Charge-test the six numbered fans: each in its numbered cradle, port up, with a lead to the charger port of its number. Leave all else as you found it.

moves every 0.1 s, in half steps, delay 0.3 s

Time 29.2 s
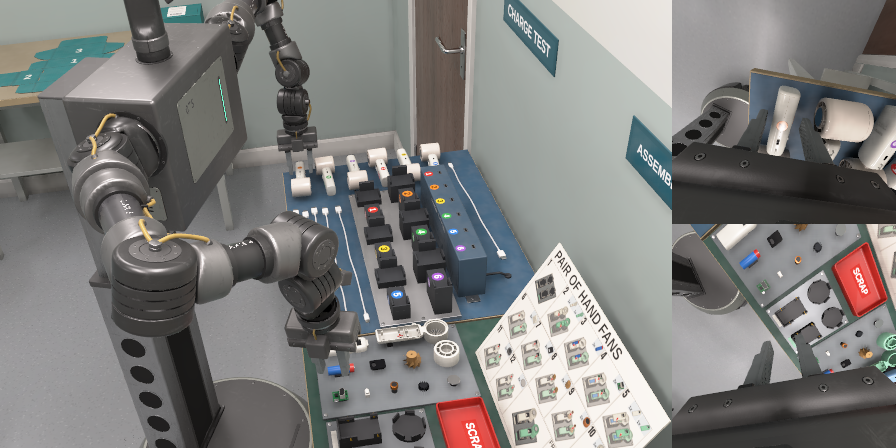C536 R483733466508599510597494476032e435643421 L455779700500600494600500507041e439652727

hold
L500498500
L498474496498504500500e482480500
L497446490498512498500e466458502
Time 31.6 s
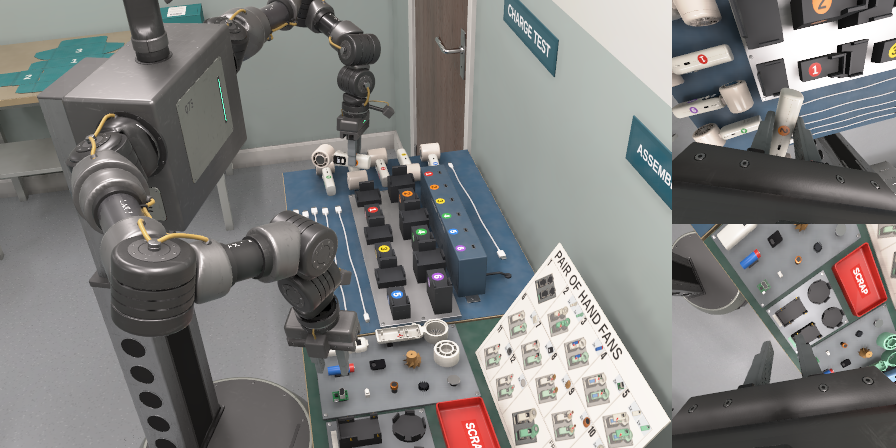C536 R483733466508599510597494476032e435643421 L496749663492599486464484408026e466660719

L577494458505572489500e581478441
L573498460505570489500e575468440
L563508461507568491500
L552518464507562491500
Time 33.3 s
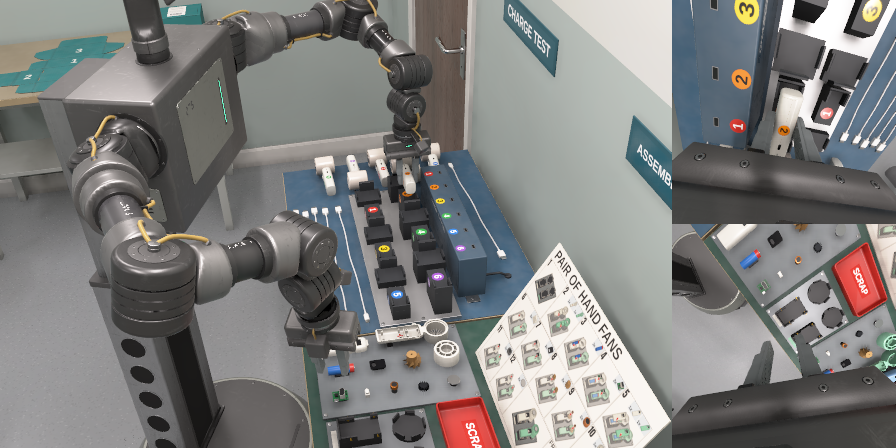C536 R483733466508599510597494476032e435643421 L528756645500600499401500488026e500661692

L500516500
L498510500500500500516
L500504500
hold
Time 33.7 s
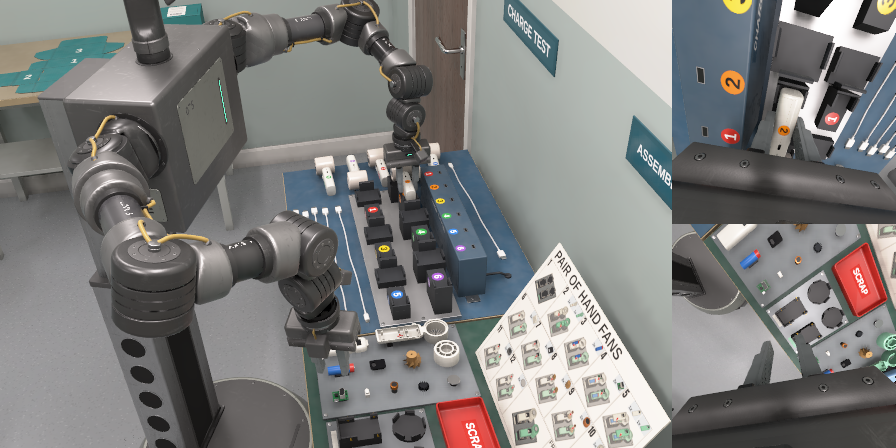C536 R483733466508599510597494476032e435643421 L528762645500600500401500488026e501665691

hold
L500496502
L493472505
L484446514496500498500
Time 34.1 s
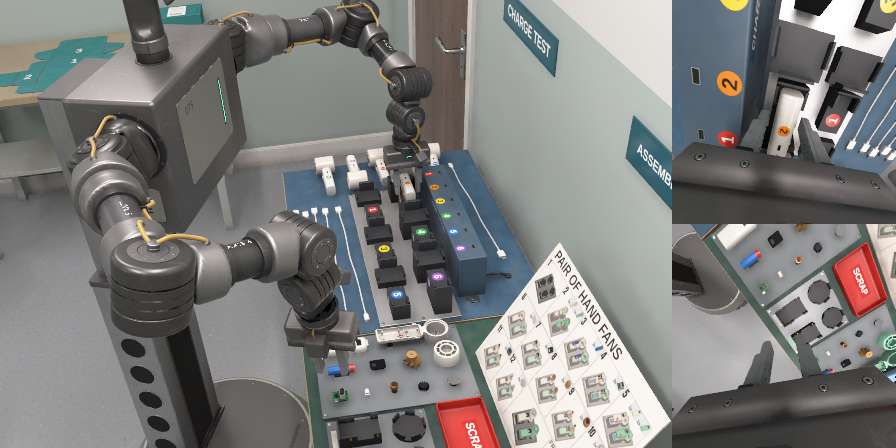C536 R483733466508599510597494476032e435643421 L528763645500600500401500487042e501665691

L466432534492502495500
L445436556493502493500e422460584
L428454572492500495500
L417478579492500497503
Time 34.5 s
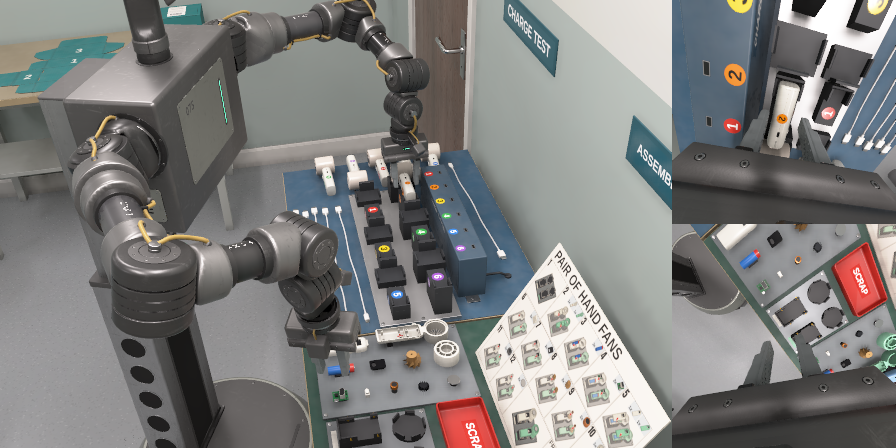C536 R483733466508599510597494476032e435643421 L526756647502600499401501488042e499663694

L413506581496500500500
L411522581500498502504
L409534574506498505500
L406542570508496505500
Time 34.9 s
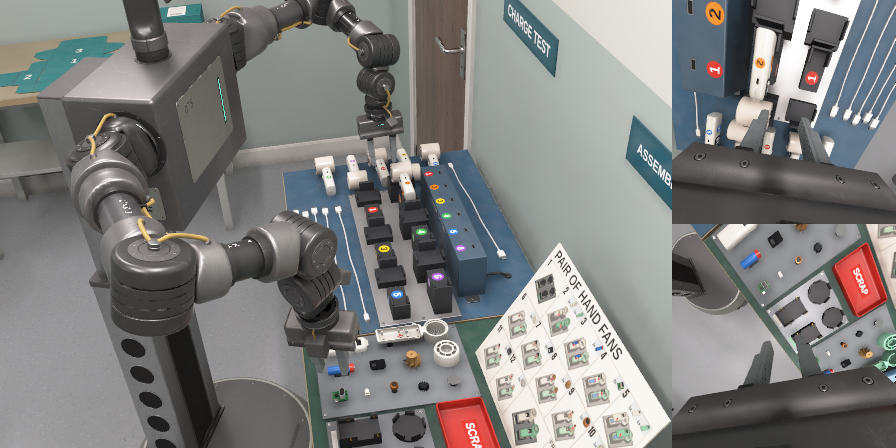C536 R483733467508599510597494476032e436643421 L511748661505600494401504488042e481657711

L407546562509496507500
L411544555511496505500
L425540542511498505500
L438534533510498503503
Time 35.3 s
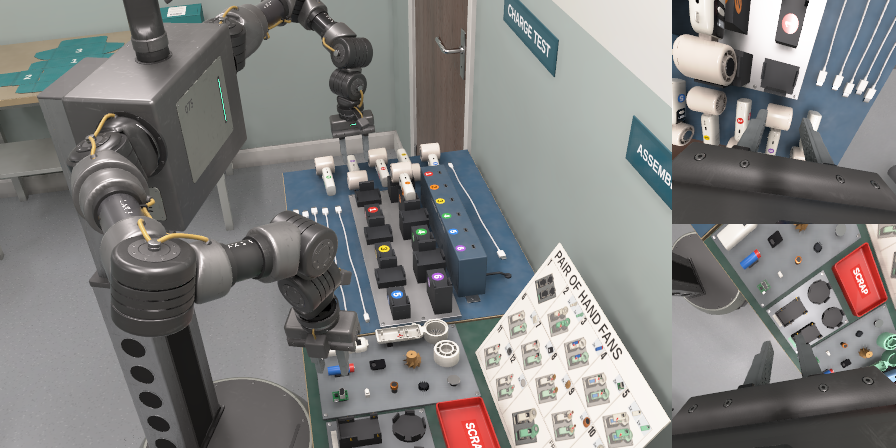C536 R483733466508599510597494476032e435643421 L493756676503600497401502486046e462657721

L455530523508498503500
L468526515
L481522508504500500500
L489518505
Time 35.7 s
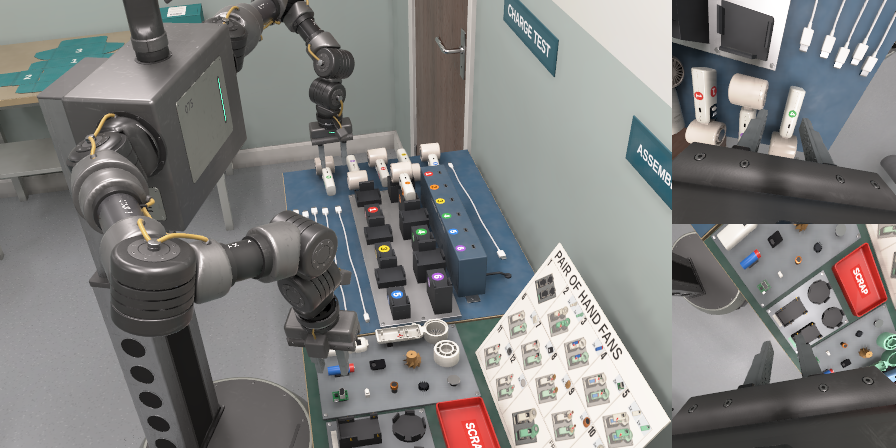C536 R483733466508599510597494476032e435643421 L477764685500600505401500485046e454657724

L496512502
L500508500
hold
hold
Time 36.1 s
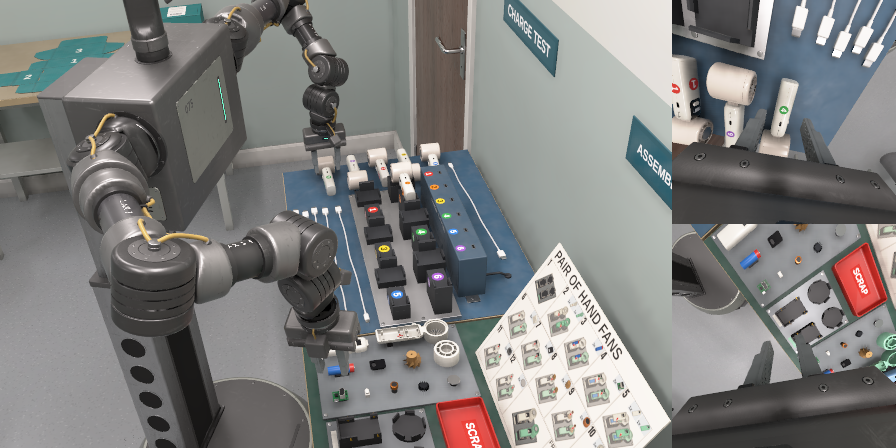C536 R483733466508599510597494476032e435643421 L475768686499600507401500484049e454658724

hold
L500520498
L502542496500500500497
L502552496
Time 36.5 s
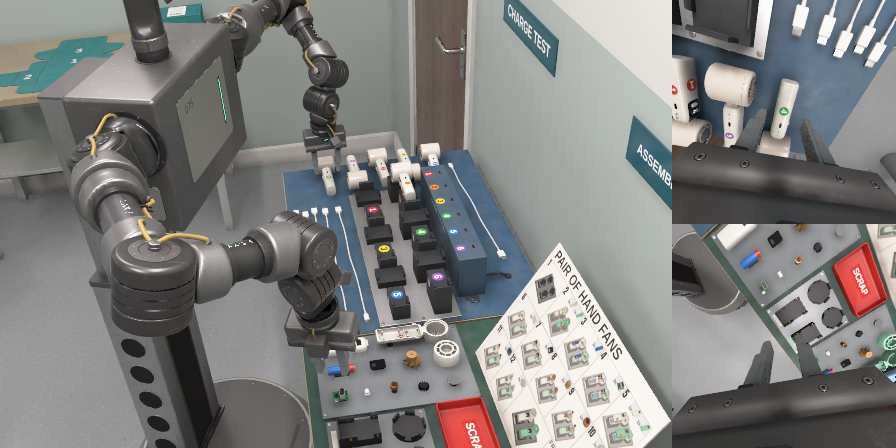C536 R483733466508599510597494476032e435643421 L475768686499600507401500485049e455658724

L502544498
L500530500498500500495
L498518500498498500466
hold
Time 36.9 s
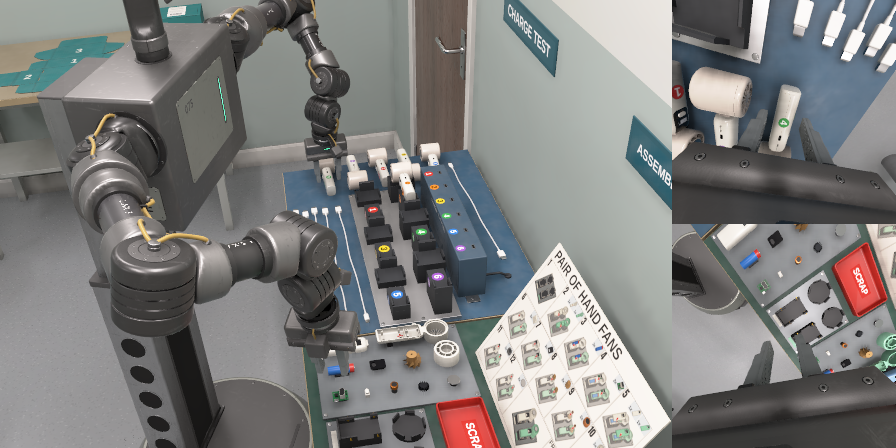C536 R483733466508599510597494476032e435643421 L475777685499600507401500485046e460662721

hold
L500502500
L500498498
L500472496
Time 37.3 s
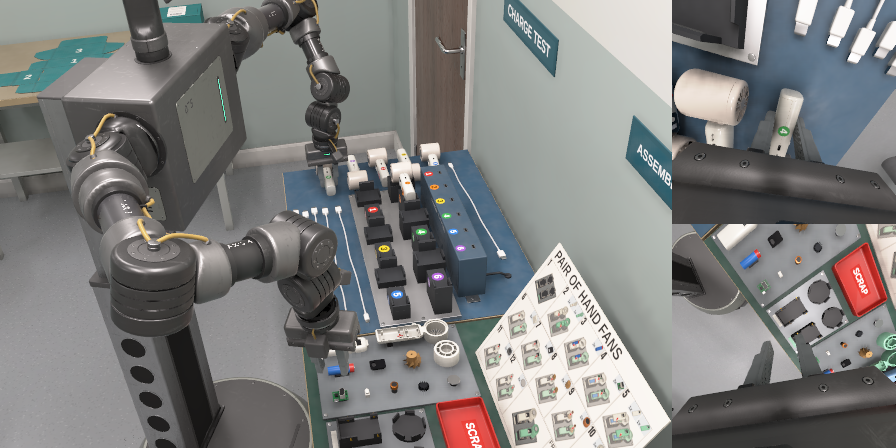C536 R483733466508599510597494476032e435643421 L475779685499600506401500484026e461663721

L504442486498500502500
L508418463491500505500
L515410435485498508500
L530420413483498508500
L543436402483498510500e563498477
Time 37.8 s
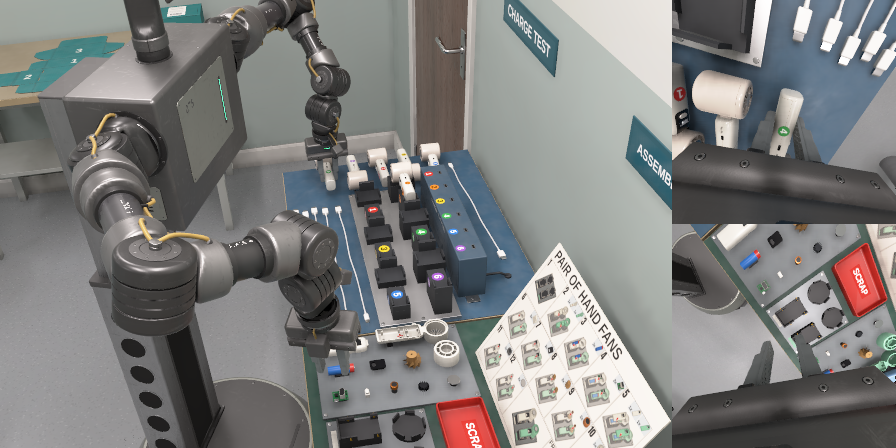C536 R483733467508599510597494476032e435643421 L476772683498600504401499484026e459661722

L556448396483498508500e582498465
L566452397483500506500
L569456401488500503500
L575456404490500501500
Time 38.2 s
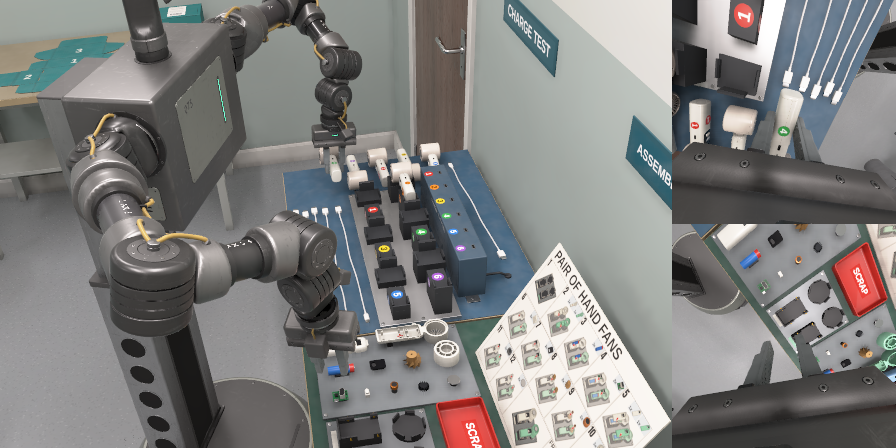C536 R483733466508599510597494476032e435643421 L484756663492599491402491483026e467658719

L579460408494500497500
L583462409498500496500
L585466409503500494500
L585472409505502494500e593480406
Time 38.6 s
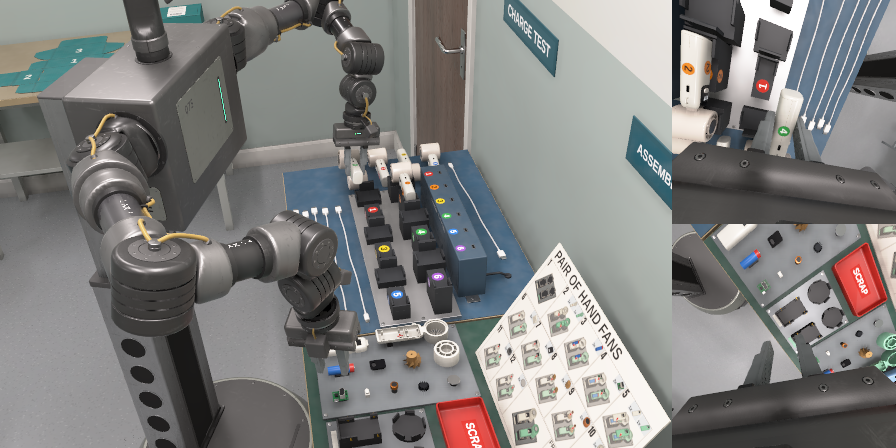C536 R483733466508599510597494476032e435643421 L496748646491598484402488483026e480658711

L585482407509504493500
L583490407511504493500
L577504408513504491500
L568520413513504491500e564496376
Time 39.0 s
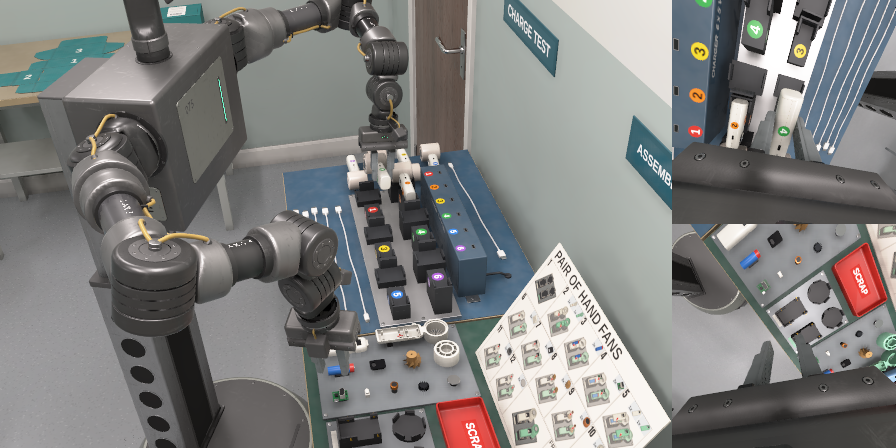C536 R483733467508599510597494476032e435643421 L513742628494599486402492484026e498656695

L553534425513502493500e549496385
L539540442511502495500e535502403
L522542464508502497500e522514432
L512538479
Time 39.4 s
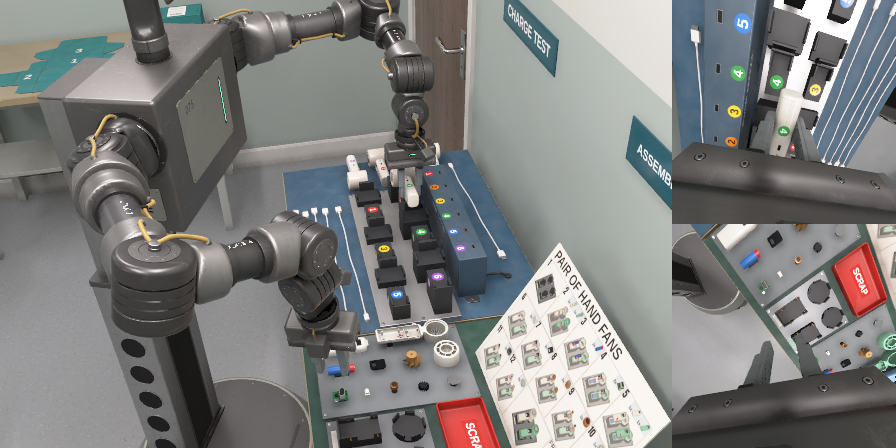C536 R483733466508599510597494476032e435643421 L528744610498600494401497486026e514654671

L505530491502500498500
L502522496
L500514500
L500508500
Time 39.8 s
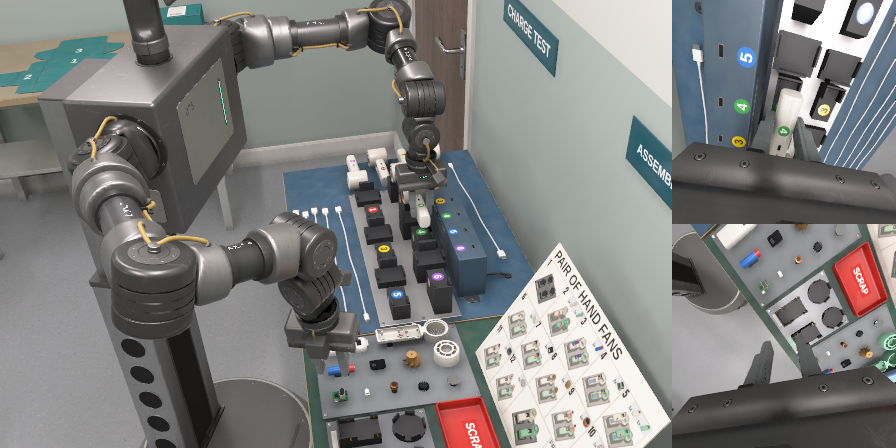C536 R483733466508599510597494476032e435643421 L533752603500600499401500487026e519656656

hold
hold
hold
L500516502502502500500
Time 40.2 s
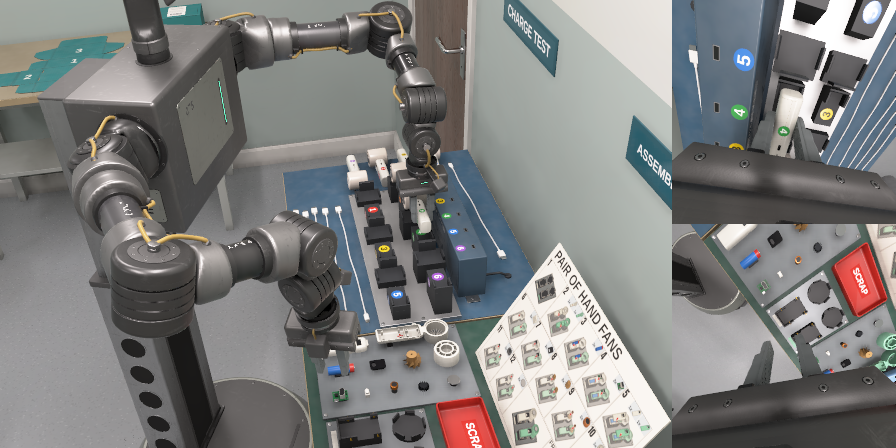C536 R483733466508599510597494476032e435643421 L533755602500600500401500487026e519658655

L500532502
L498536502
L500526500
L500518500
L500510500500500500516
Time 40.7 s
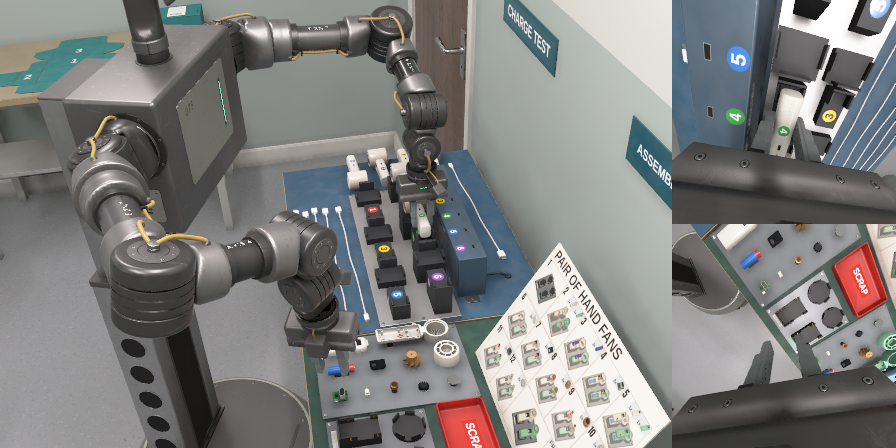C536 R483733466508599510597494476032e435643421 L533760603500600500401500488026e519662654

L500504500
hold
L500502500
L498496502
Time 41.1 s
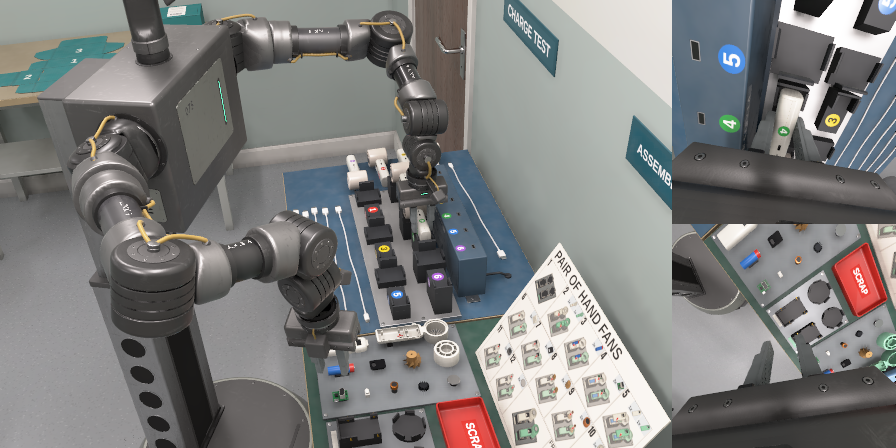C536 R483733466508599510597494476032e435643421 L533763602500600500401500488031e519663653

L495474511
L491450527498500498500
L480438556496502498500
L468440585494502497500
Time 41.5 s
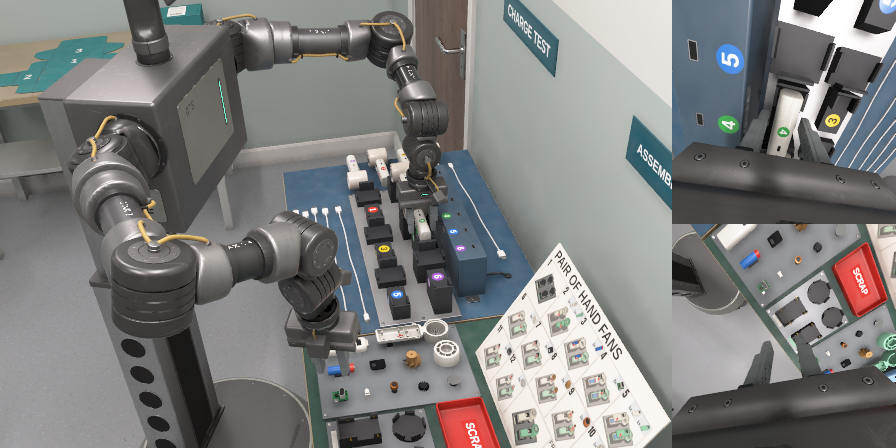C536 R483733466508599510597494476032e435643421 L532761603500600500401500488042e519662654

L460452604494502499500
L455466612494500499500
L453482614496500500500e430484619
L451492615498500500503e423490612
